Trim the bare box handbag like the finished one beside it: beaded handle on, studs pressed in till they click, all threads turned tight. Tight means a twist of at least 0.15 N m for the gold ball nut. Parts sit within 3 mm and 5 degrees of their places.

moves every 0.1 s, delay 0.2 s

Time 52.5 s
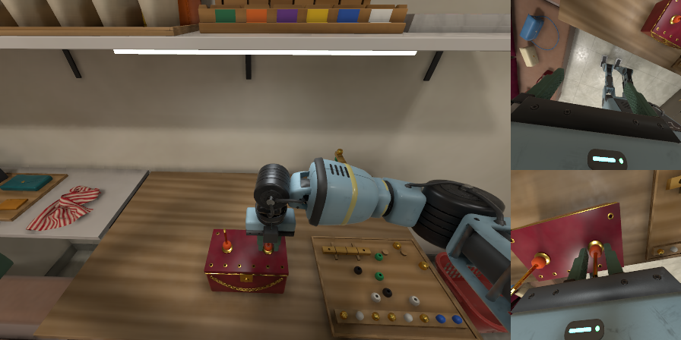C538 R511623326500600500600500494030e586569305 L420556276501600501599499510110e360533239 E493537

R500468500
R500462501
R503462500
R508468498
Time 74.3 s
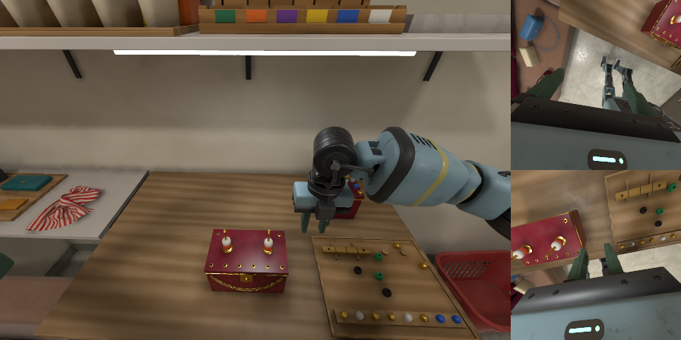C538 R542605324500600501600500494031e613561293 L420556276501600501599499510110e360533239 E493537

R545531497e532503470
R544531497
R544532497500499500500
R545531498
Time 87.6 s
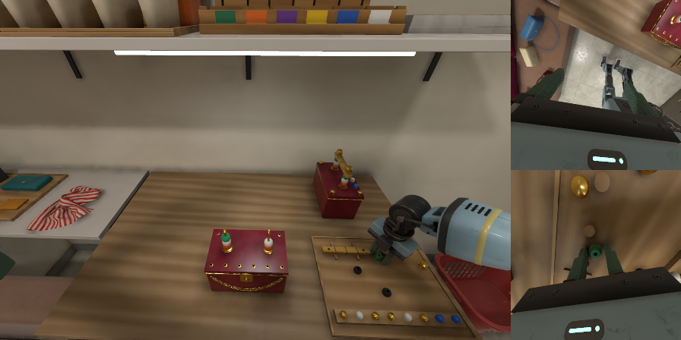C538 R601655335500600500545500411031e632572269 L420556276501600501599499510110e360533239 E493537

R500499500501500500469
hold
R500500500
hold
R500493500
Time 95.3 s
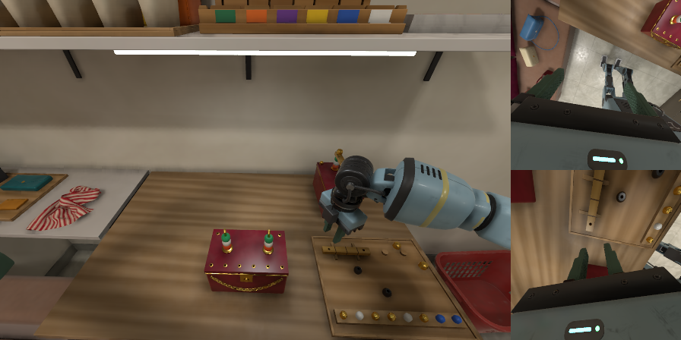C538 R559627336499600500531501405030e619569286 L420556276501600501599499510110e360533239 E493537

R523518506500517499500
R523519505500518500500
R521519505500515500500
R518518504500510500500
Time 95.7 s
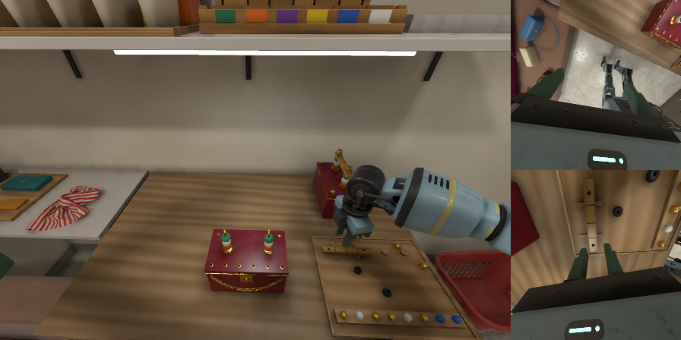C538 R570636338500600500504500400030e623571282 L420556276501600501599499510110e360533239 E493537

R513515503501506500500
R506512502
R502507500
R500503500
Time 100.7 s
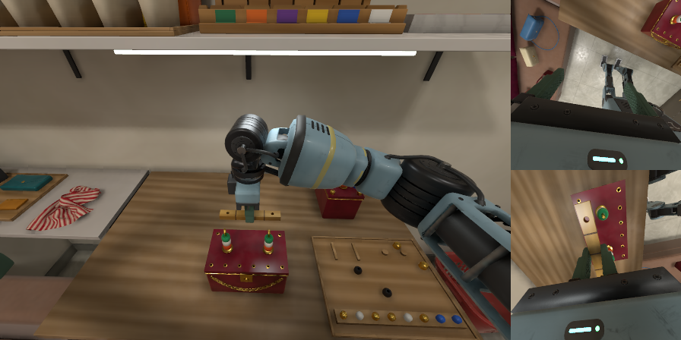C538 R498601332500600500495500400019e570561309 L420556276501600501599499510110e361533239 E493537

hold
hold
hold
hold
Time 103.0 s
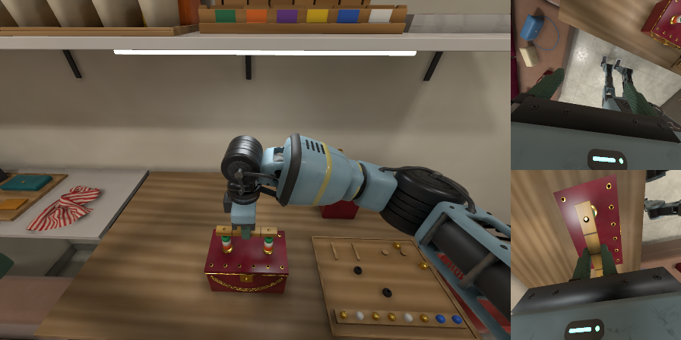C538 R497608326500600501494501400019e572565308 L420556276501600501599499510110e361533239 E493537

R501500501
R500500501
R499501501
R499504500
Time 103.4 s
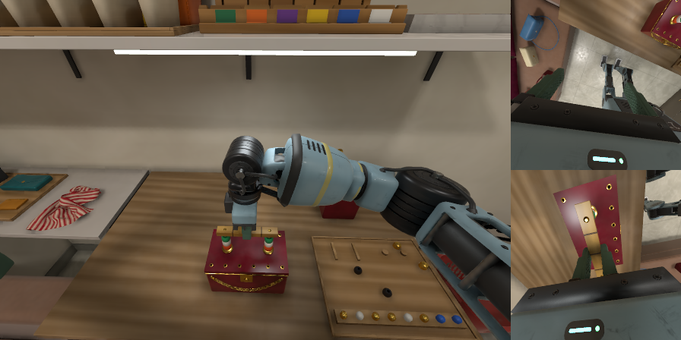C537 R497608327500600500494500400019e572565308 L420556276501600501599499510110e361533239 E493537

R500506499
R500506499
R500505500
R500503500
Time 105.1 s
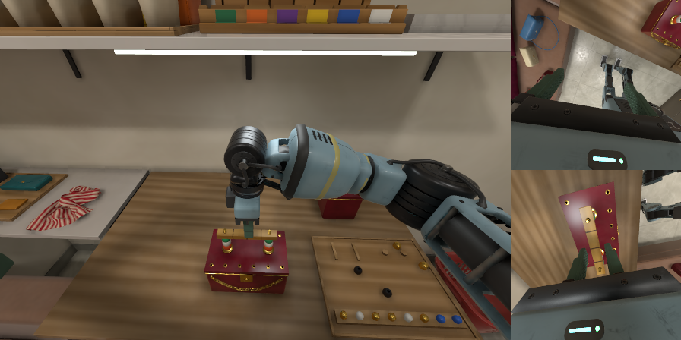C538 R501600324500600501500501400032e576558309 L420556276501600501599499510110e361533239 E493537

R542503479499487500500
R543512479499486500500
R541520480499486500500
R538525481500486500500
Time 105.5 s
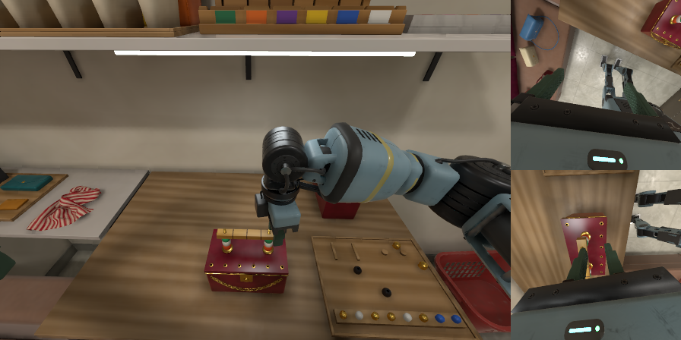C538 R518601316500600501519501402032e594559304 L420556276501600501599499510110e360533239 E493537

R536530481500486500500
R534532482499487499500
R533534483499487500500
R532534484500486500500
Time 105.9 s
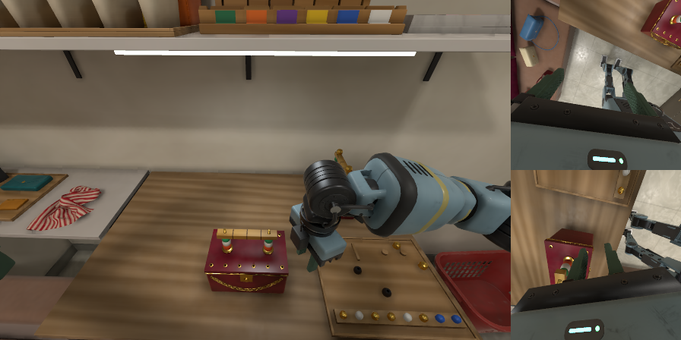C537 R534614307500600501539500408032e610565294 L420556276501600501599499510110e360533239 E493537

R532534484500486500500
R531533485500487500500
R528530486500488500500
R523527488500490500500
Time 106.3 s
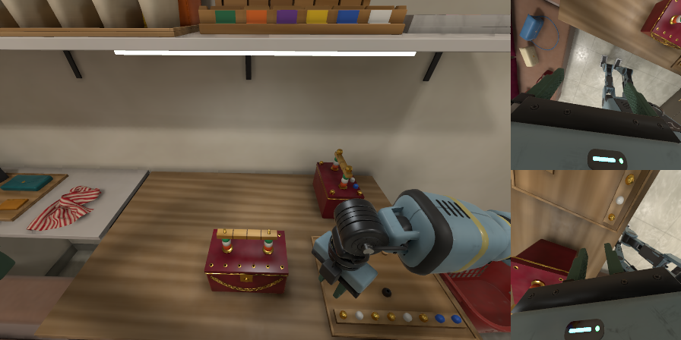C538 R548629300500600501558501418032e624569282 L420556276501600501599499510110e360533239 E493537

R517523491500494500500
R512519493500496500500
R507513497
R503509499
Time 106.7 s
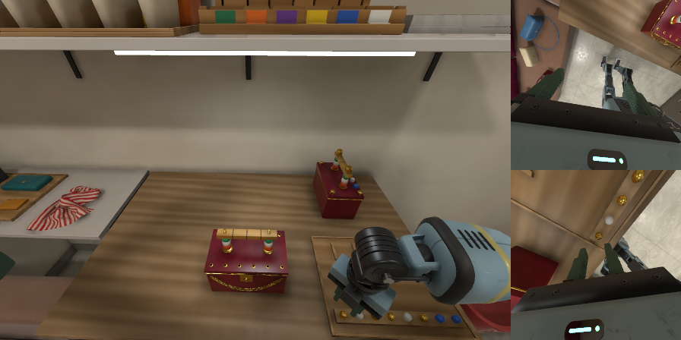C538 R556640296500600501567501425032e629571274 L420556276501600501599499510110e360533239 E493537

R501505500
hold
hold
hold
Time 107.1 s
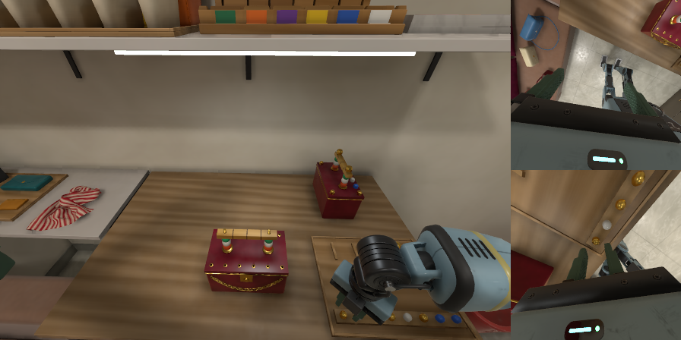C538 R557643296500600501567501426032e630572273 L420556276501600501599499510110e360533239 E493537

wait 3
R500500500500493500500
R501501501500486500500
R501501501500483500500
R501501500500483500500
R501501500500483500500
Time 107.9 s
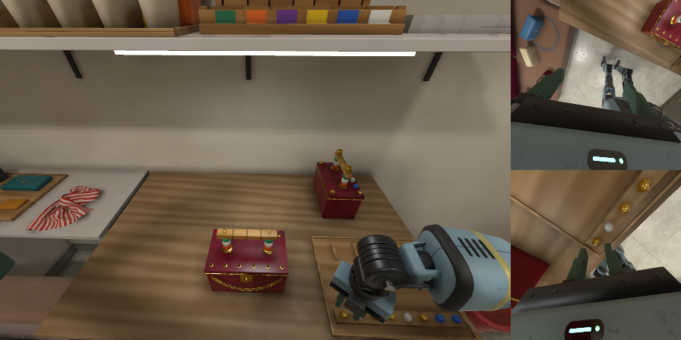C538 R557643296500600501579501438032e630572273 L420556276501600501599499510110e360533239 E493537

R501501501500484500500
R501501501500490500500
hold
hold
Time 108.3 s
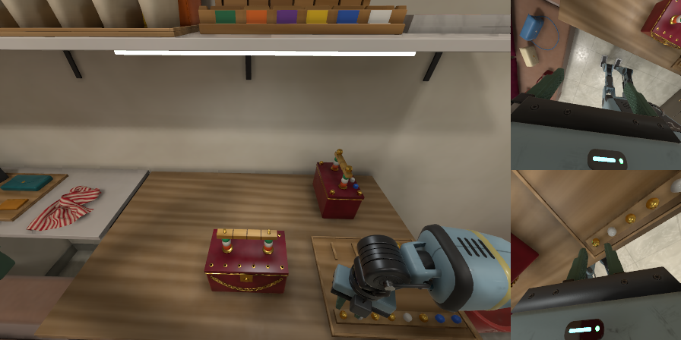C538 R558643296500600501590500457032e630571273 L420556276501600501599499510110e360533239 E493537

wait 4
R499508499500500500493
R499516499
R500519500
R500517500
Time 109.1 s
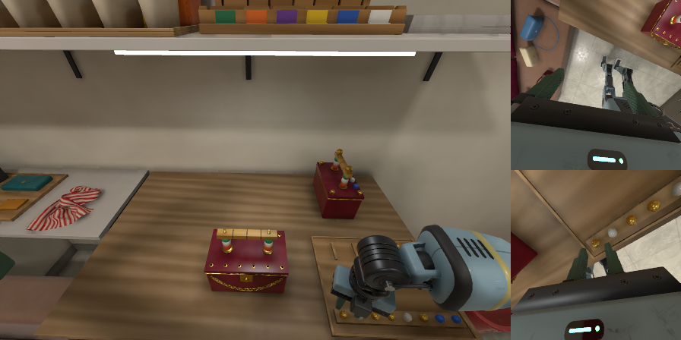C537 R558646296500600500590500457025e629573273 L420556276501600501599499510110e360533239 E493537

R500512499
R500508499
R500504500
hold
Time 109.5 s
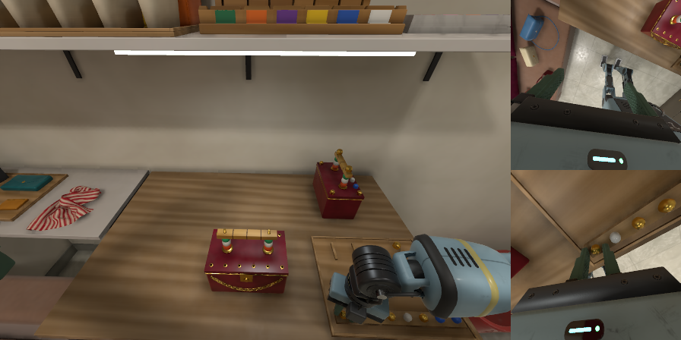C538 R558652296500600500590500457025e628575273 L420556276501600501599499510110e360533239 E493537

hold
R500500500500500500475
hold
hold
hold
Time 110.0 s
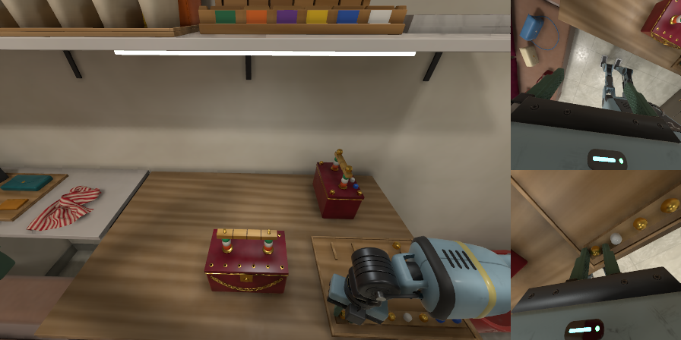C538 R558653296500600501590500457017e628575273 L420556276501600501599499510110e360533239 E493537

R500498500
R500487500
R498475502
R492466505500499500500
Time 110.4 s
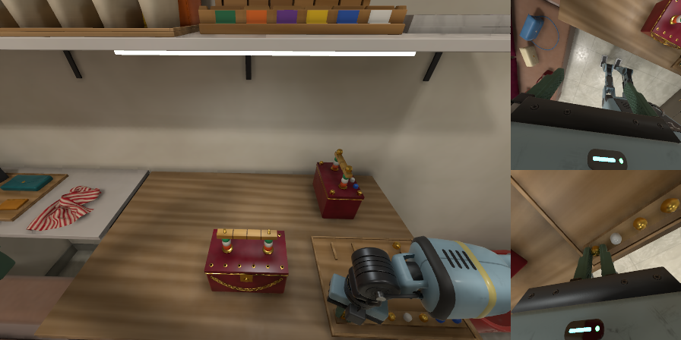C538 R558652296500600500590500457016e629575273 L420556276501600501599499510110e360533239 E493537

R484461508500497500500
R476460512500496500500e484488524
R471462515499495500500
R468463517499495500500
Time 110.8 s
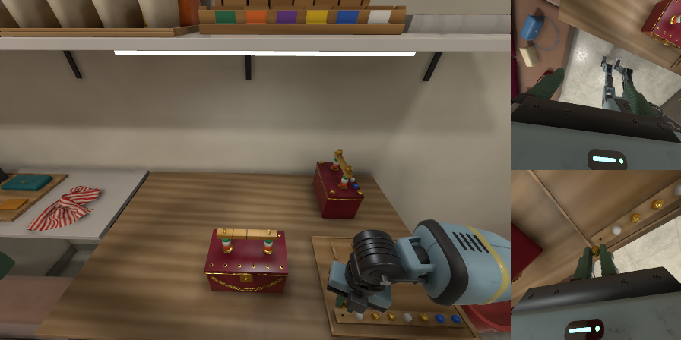C537 R553636299500600501591501459016e626570279 L420556276500600501599499510110e360533239 E493537

R467464518500495500500
R467466518501495500500
R466466517500496500500
R465467518500496500500
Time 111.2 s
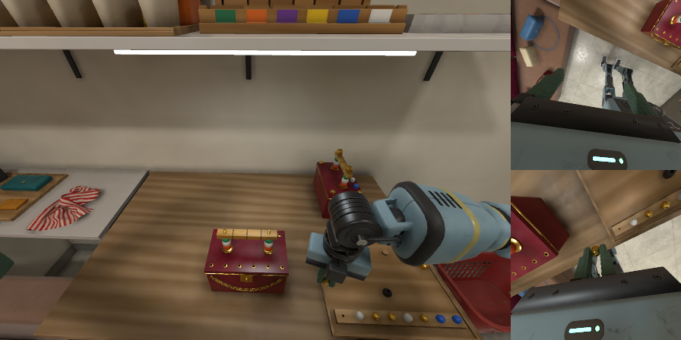C538 R539619306500600500594500467016e613565292 L420556276500600501599499510110e360533239 E493537

R464468519500495500500
R462472520500495500500
R460477521501495500500
R457483522501495500500e457486515
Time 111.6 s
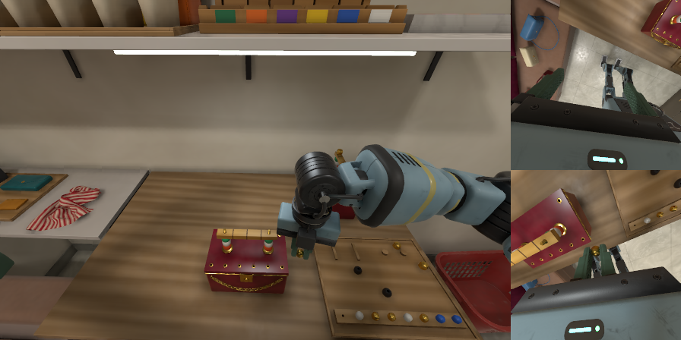C538 R523605314500600500596500474016e597559303 L420556276500600501599499510110e360533239 E493537

R455488523501495500500
R455493523501495500500
R455498523501496501500
R455502524501496501500
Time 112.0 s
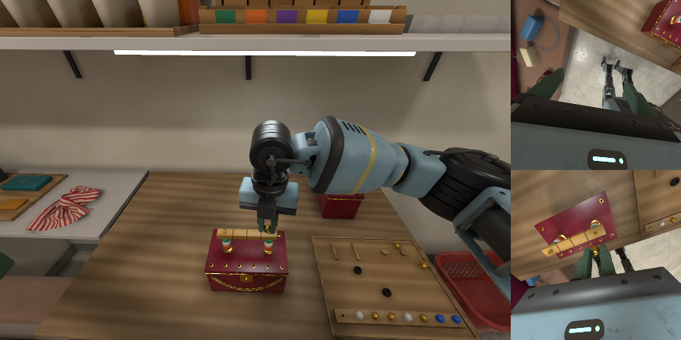C537 R504598324500600500598500481016e576554309 L420556276500600501599499510110e360533239 E493537

R456507523501495500500
R461515520501495500500
R469522517501496501500
R478530513501496501500
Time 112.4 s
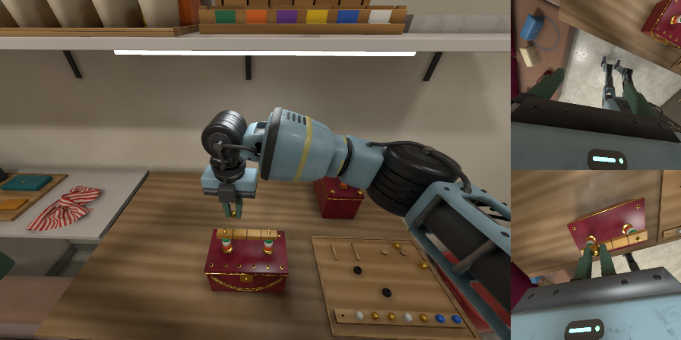C538 R484599334500600500599500488016e555554309 L420556276500600501599500510110e360533239 E493537

R486534508501497500500
R493532504501498500500
R497526502
R500519501500499500500
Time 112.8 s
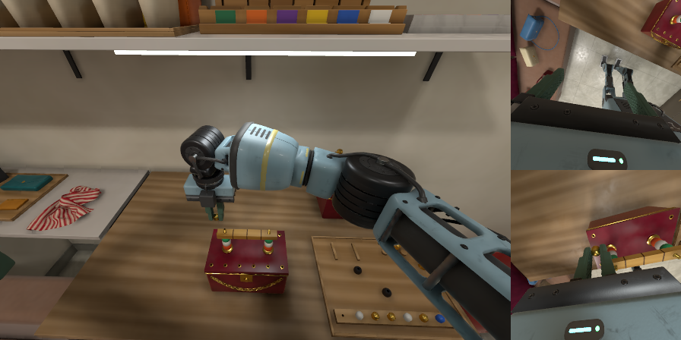C538 R475612339500600500600500493016e546560308 L420556276500600501599499510110e360533239 E493537

R500512500
R500506500
hold
hold
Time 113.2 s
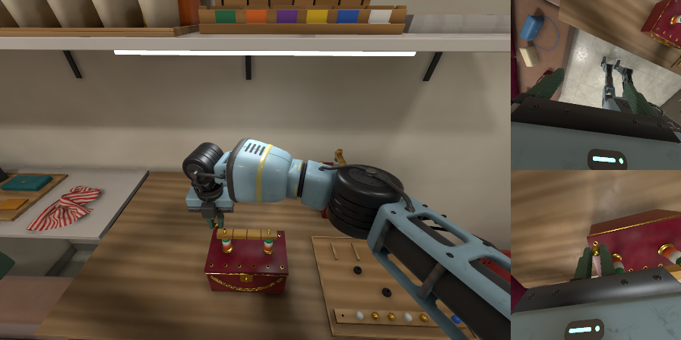C538 R475619339500600500600500494016e546563307 L420556276501600501599499510110e360533239 E493537

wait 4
R500504500
R499508499
R499509499
R500507499500500501500
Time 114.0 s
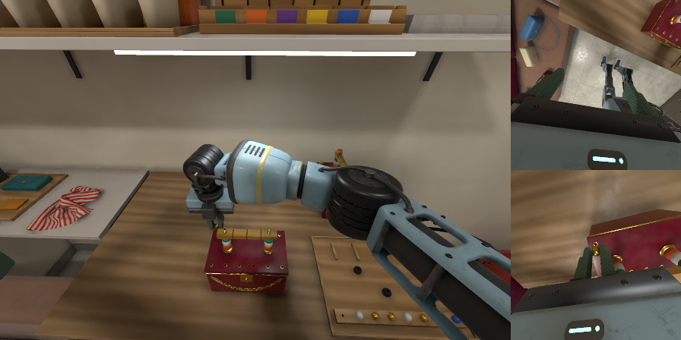C537 R475621339500600500600500494016e546564307 L420556276501600501599499510110e360533239 E493537

R500507499
R500506500
R500505500
R500504500
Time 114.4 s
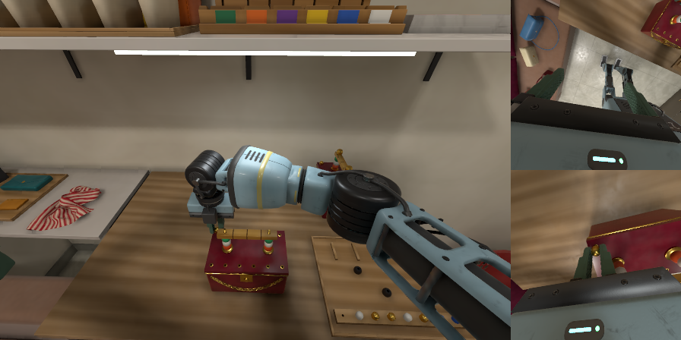C538 R475624339499600500600501494016e546565307 L420556276501600501599499510110e360533239 E493537

R500503500
hold
hold
R500500500500500500510
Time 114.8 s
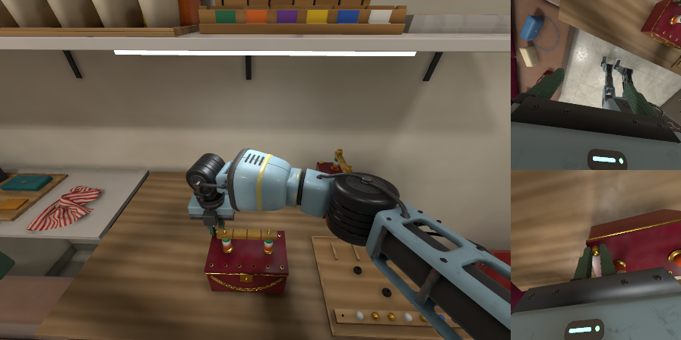C538 R475625339499600500600501494016e546566307 L420556276501600501599499510110e360533239 E493537

R500500500500500500508
hold
hold
R500499500
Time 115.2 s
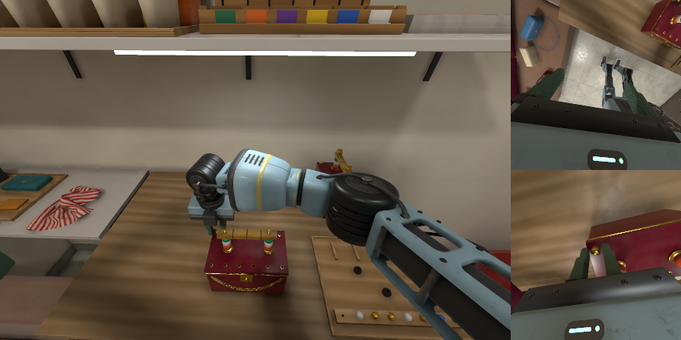C538 R475625339499600500600501494024e546566307 L420556276501600501599499510110e360533239 E493537

R500495500
R500491500
R500491500
R500494500
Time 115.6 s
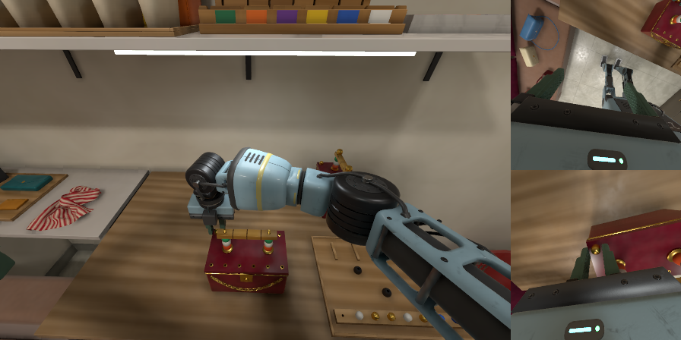C538 R475623339499600500600501494024e546565307 L420556276501600501599499510110e360533239 E493537

R500497501
hold
hold
hold
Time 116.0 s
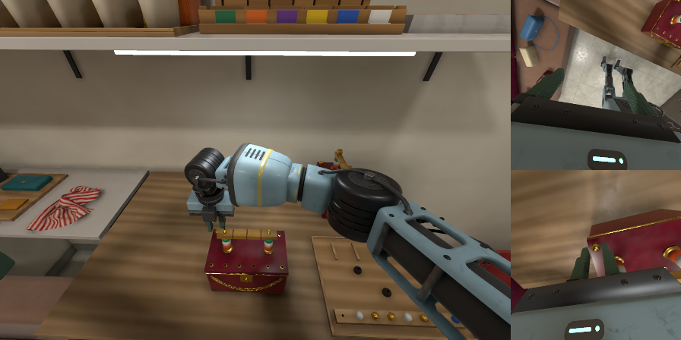C538 R475622339499600500600501494024e546564307 L420556276501600501599499510110e360533239 E493537

R500500500500500500477
hold
hold
hold
R500502500
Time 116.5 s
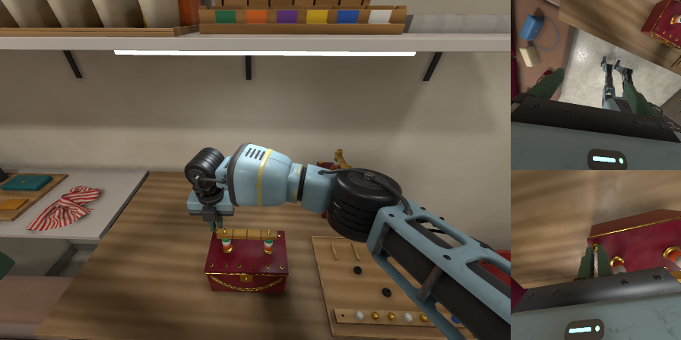C538 R475622339499600500600501494000e546564307 L420556276501600501599499510110e360533239 E493537

R500505499
R500507499
R500508500
R500510500
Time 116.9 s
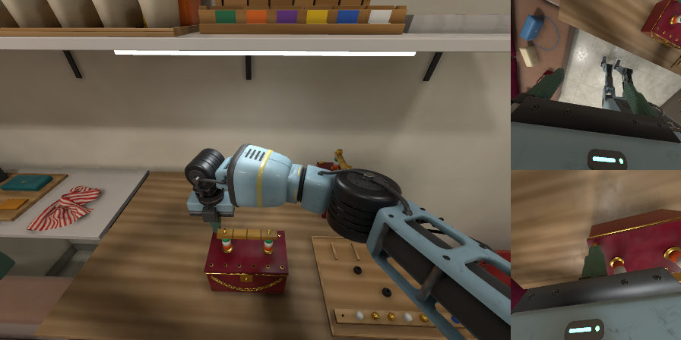C538 R475623339499600501600501494000e546564307 L420556276501600501599499510110e360533239 E493537

R500513500
R501514500499500499500
hold
R500511500
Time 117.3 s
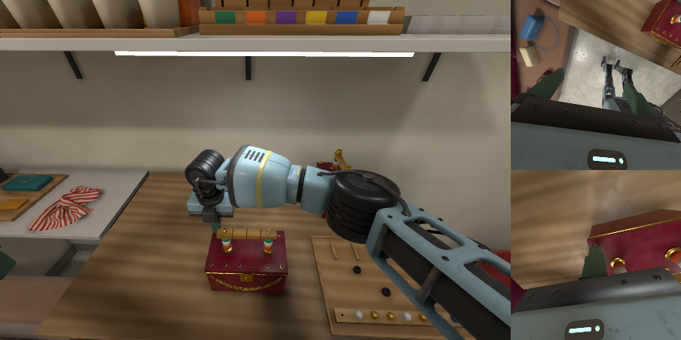C537 R475623340499600501600501494000e545565307 L420556276500600501599499510110e360533239 E493537

R500507500
R500502500
R500498500
R500496500
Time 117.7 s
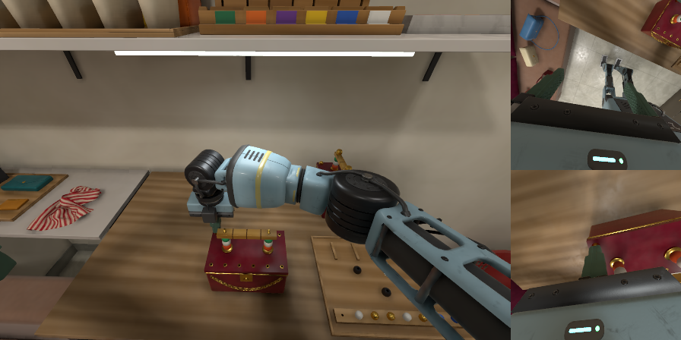C537 R475623339500600500600500494000e545565307 L420556276501600500599499510110e360533239 E493537

hold
hold
hold
hold
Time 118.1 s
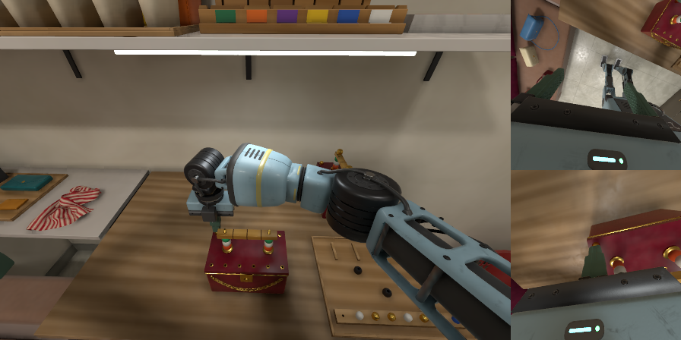C537 R475622339500600500600500494000e546564307 L420556276501600501599499510110e360533239 E493537

R500487500500500500525
R500472500
R502462499
R504462498
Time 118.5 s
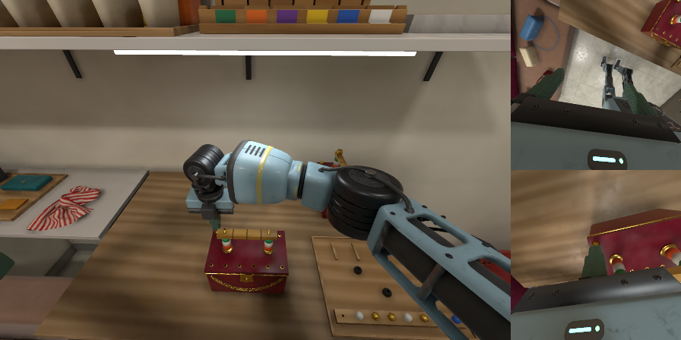C538 R475615339499600500600501494012e546561307 L420556276501600501599499510110e360533239 E493537

R508466497
R513474495
R523484490
R534492486
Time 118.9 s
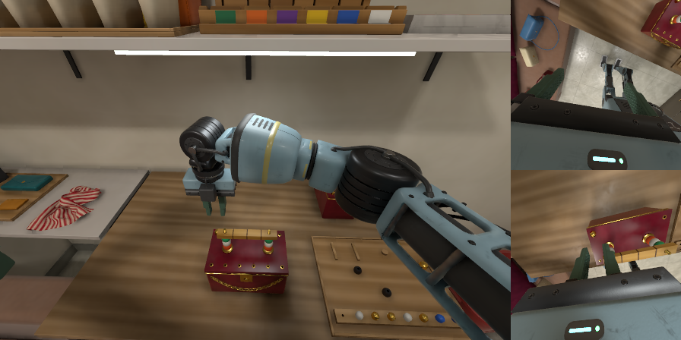C538 R479601337500600500600501494025e551553309 L420556276501600501599499510110e361533239 E493537

R543497483
R548499480499500500500
R550501479
R550502479
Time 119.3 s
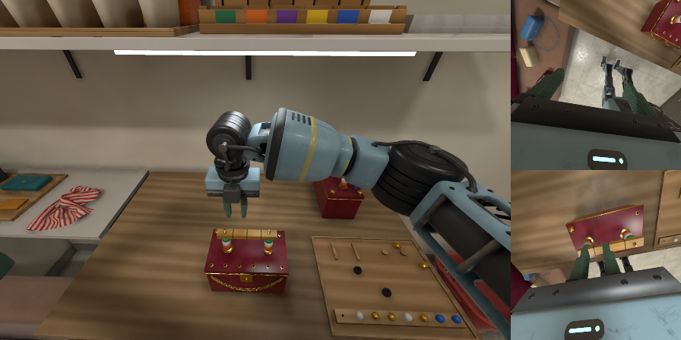C538 R496598330499600501600501494025e571554310 L420556276501600501599499510110e360533239 E493537

R549505479
R549508479
R548513480
R547518480
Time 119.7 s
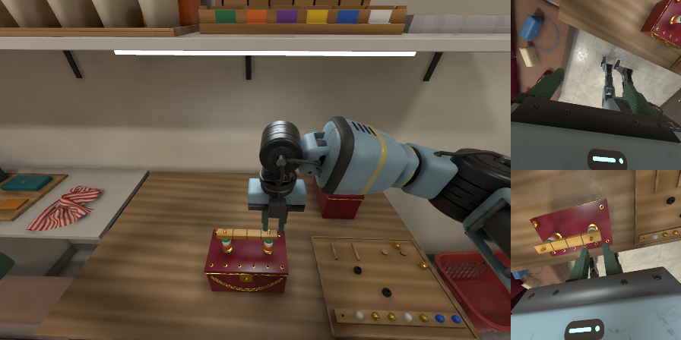C538 R518600321499600501600501494025e594556304 L420556276501600501599499510110e360533239 E493537

R545523481
R543527482499500500500
R542529482
R541529482
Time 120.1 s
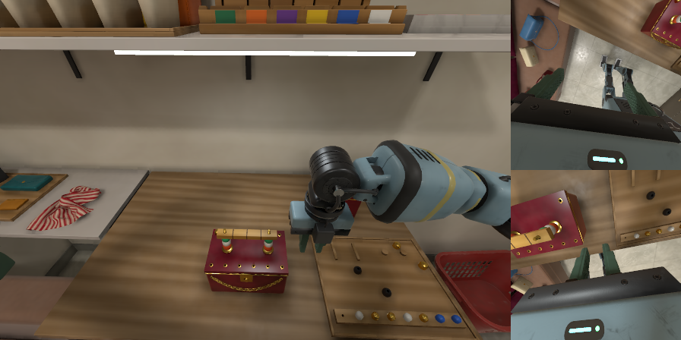C538 R538610312499600501600501494025e613561293 L420556276501600501599499510110e360533239 E493537

R541530482
R541530483
R540530483
R539529483
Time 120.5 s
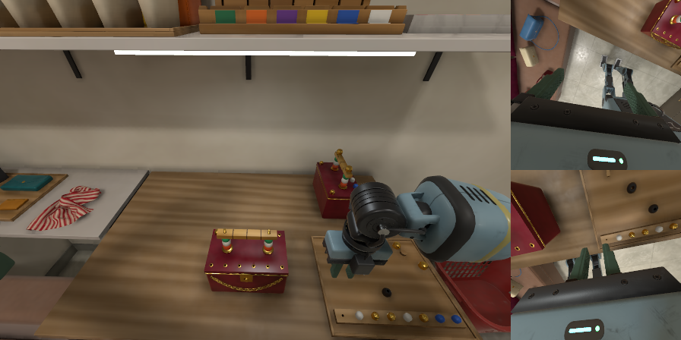C538 R556623304499600501600501494025e629564277 L420556276501600501599499510110e360533239 E493537

R536527485
R532525487
R525522490
R518519492
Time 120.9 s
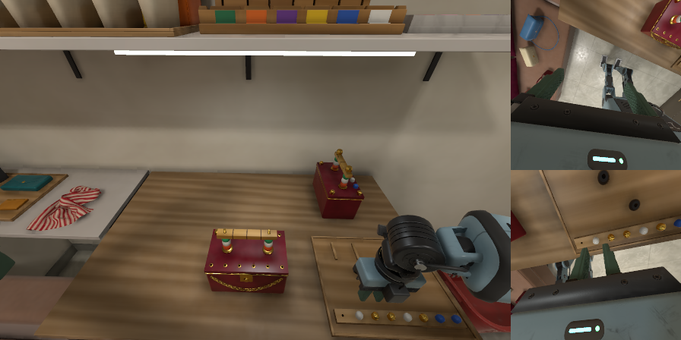C537 R572636297499600501600501494025e639563261 L420556276501600501599499510110e360533239 E493537

R510514495
R505510498
R501506500
R500502500
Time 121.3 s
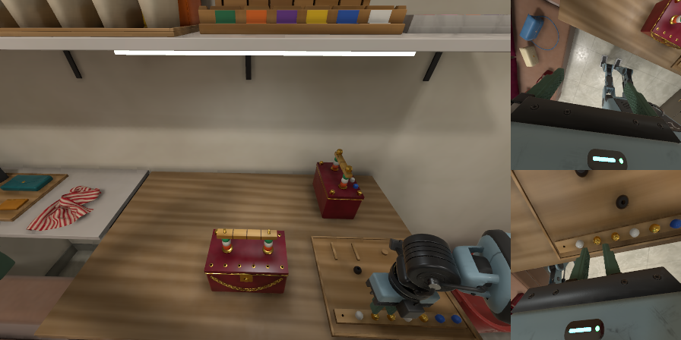C538 R577642295500600501600500494025e641563256 L420556276501600501599499510110e360533239 E493537

hold
hold
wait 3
R500508500
R500517500
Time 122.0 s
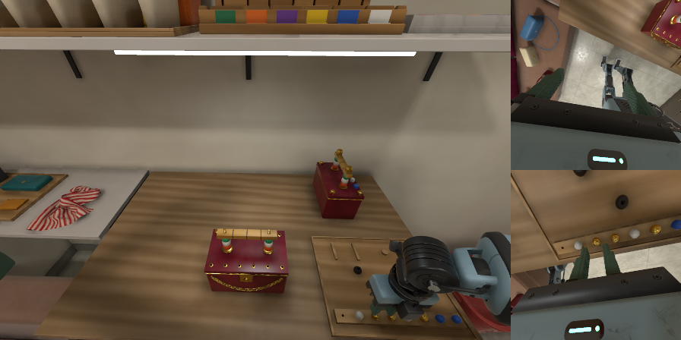C538 R577643295500600501600500494025e641563257 L420556276501600501599499510110e360533239 E493537

R501519500
R501517500
R500513500
R500509500
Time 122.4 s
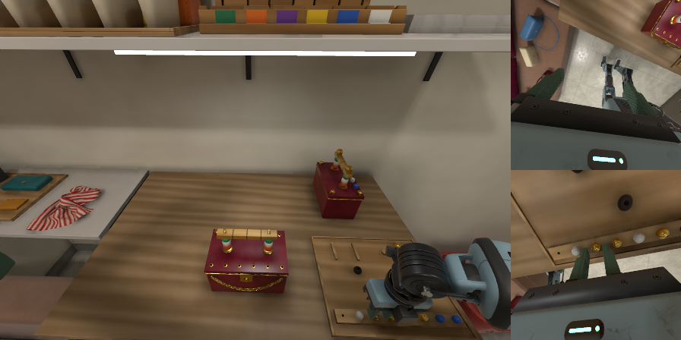C538 R578650295500600500600500494025e640566258 L420556276501600501599499510110e360533239 E493537

hold
R500501500
hold
hold
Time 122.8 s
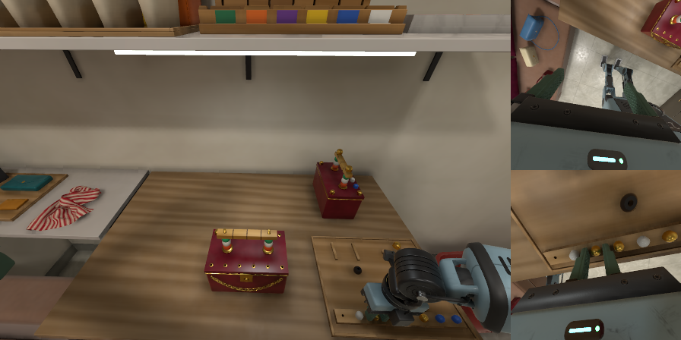C538 R578653295500600501600500494025e639567258 L420556276501600501599499510110e360533239 E493537

R500500500500500500475
hold
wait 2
R500493500
R500481501
